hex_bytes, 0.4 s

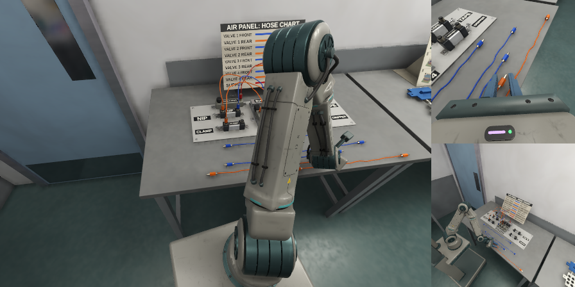R 452 608 446, 57 65 50, 66 0 -75, 23. Base. Camera 656, 0 77 64, 100 0 0

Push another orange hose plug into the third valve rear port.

7FE7AA81651F808A5DC9B800800800
